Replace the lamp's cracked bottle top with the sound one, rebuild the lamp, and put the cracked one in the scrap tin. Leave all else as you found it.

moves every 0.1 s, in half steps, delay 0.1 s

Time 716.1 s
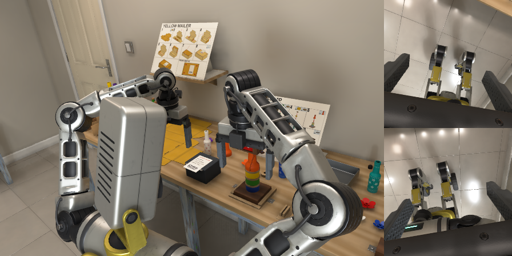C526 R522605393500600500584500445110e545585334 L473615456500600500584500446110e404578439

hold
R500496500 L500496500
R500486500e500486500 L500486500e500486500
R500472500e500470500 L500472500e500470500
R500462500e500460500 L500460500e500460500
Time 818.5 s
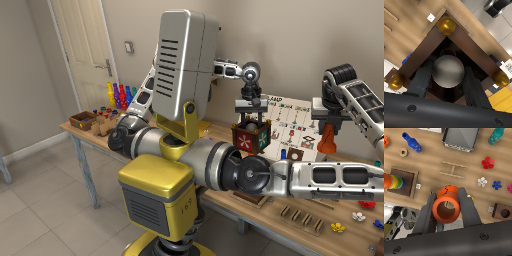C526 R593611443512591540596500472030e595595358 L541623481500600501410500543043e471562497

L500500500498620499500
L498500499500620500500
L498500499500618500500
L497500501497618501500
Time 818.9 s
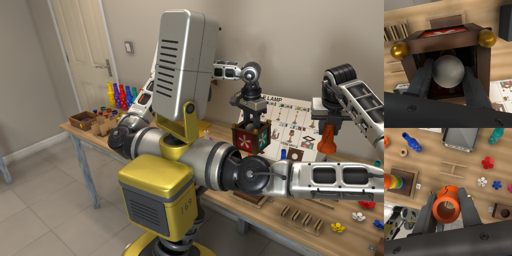C526 R593611443512591540596500471030e595595358 L542623481500600501466499594043e472566500

L497500501497620501500
L498500499500620500500e504522512
L500500500500620500500
L500500500499620502500
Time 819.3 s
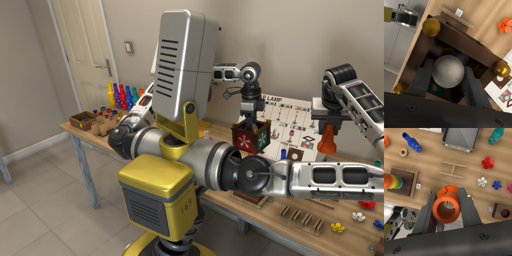C526 R593611443512591540596500471030e595595358 L541623481500600501552499585043e473572504

L499500502499618502500
L499500502499618502500
L499500502499618502500e503518507
L499500502500620500500
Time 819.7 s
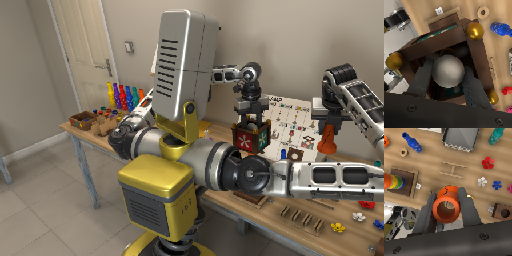C526 R593611443512591540596500472030e595595358 L541623481500600500599500512043e474577506

L497500501500620500500
L499500502499620502500
L500500500502620501500
L500500500502618501500
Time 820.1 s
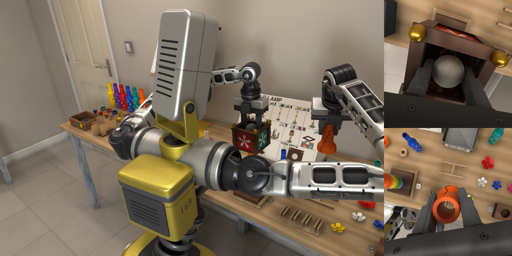C526 R593611443512591540596500472030e595595358 L541623481500600500571499430043e475582508

L499500502500610500500
L499500502500570500500
L500500500502526501510
L500500500502504501505
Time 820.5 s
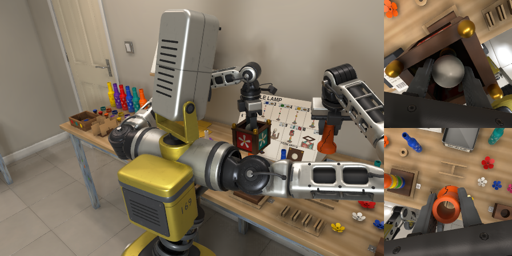C526 R593611443512591540596500472030e595595358 L541624481500600500505500400043e476585508

hold
hold
L500500500500492500500e496492500
L500500500500456500500
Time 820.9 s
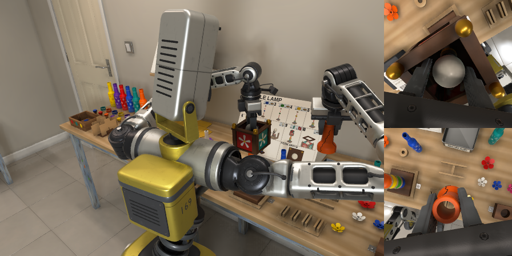C526 R592611443512591540596500472030e595595358 L541624481500600500504500400048e476585508

L500500500500414500500
L500500500500392500500
L500498500500384500500
L500500500500380500500
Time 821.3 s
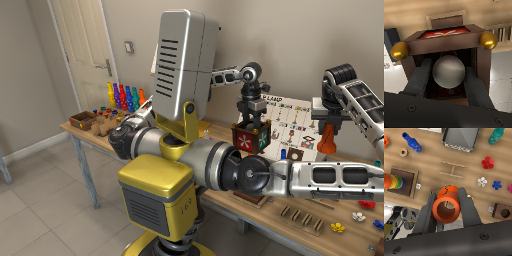C526 R593611443512591540596500472030e595595358 L541624481500600500555500416048e475582508

L500500500500380500500e494478494
L500500500500382500500
L501500498500382500500
L500500500500380500500
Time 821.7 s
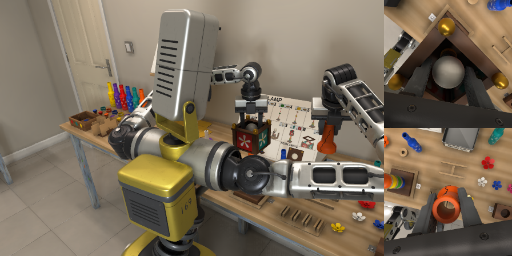C526 R593611443512591540596500472030e595595358 L541624481500600500600500490048e474578506

L500500500500380500500e492474490
L500500500500382500500
L500500500500382500500
L500500500500380500500
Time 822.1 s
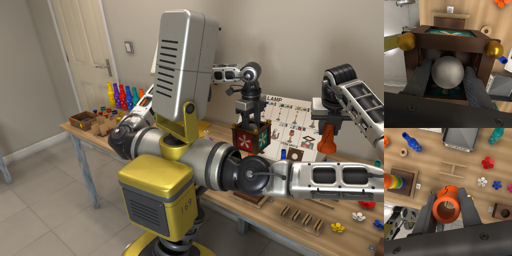C526 R592611443512591540596500472030e595595358 L541624481500600500570500572048e473573504

L500500500500380500500
L498498499502382501500
L498500499502382501500e497468479
L500500500500380500500
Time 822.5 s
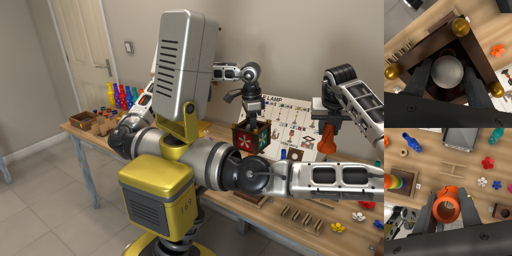C526 R593611443512591540596500471030e595595358 L541624481500600500487500599048e472568502

L500500500500380500500
L500500500500382500500
L500500500500382500500
L500500500500380500500e500468469
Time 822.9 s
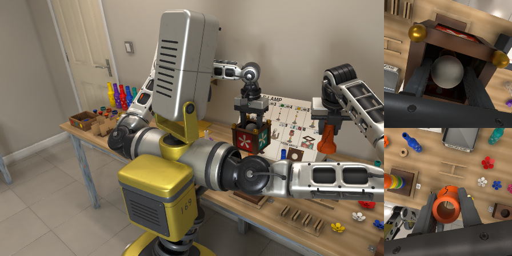C526 R593611443512591540596500472030e595595358 L541624481500600500415500552048e471562497

L500500500500380500500
L500498500500382500500
L500500500499390502500
L500500500500430500500
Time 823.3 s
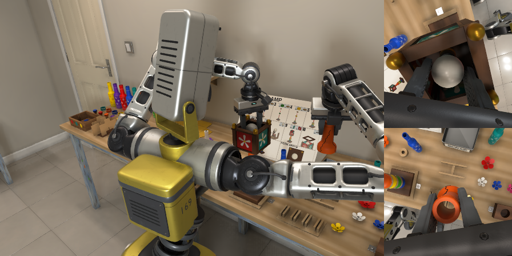C526 R593611443512591540596500472030e595595358 L541624481500600500406500466048e471555491

L500500500500476500492
hold
L500500500
hold
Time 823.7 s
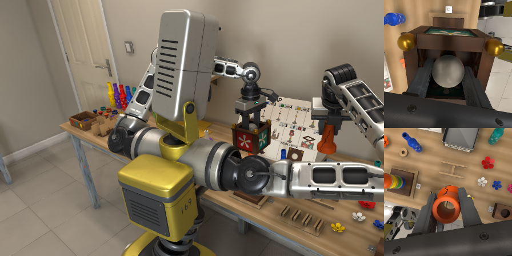C526 R592611443512591540596500472030e595595358 L541623481500600500421500439043e471554488

L500500500500500500500
L500500500500500500495
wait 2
L500500500500540500500
L500502500500582500500
L500502500500604500500
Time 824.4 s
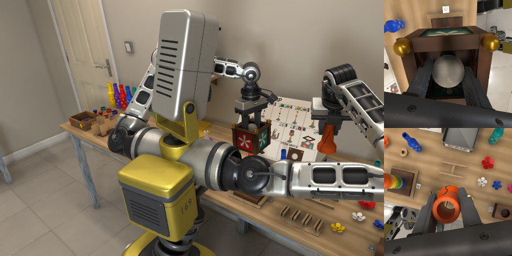C526 R593611443512591540596500472030e595595358 L541624481500600500410500456043e471554489

L500502500500612500500
L498502499500618500500e500524526
L498502499500620500500
L498502499500620500500
